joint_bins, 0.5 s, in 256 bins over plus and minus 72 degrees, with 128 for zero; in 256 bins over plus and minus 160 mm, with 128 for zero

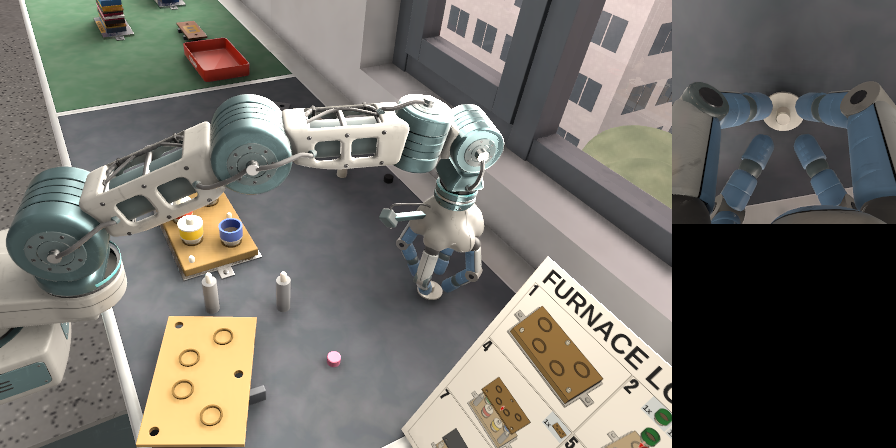R joints 18 1 58 40 -1 83 -48, 717 -221 42, -1 0 -100, 87 49 0, 34, tips 0 -26 158, 27 0 157, 0 26 158, -26 0 157. Torso joints 587. Base. Camera 245 -673 667, 40 65 -64, 88 -48 6

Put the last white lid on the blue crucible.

128 127 128 133 130 123 125 54 128 128 128 128 128 128 128 128 128 128 128 128 128 128 128 128
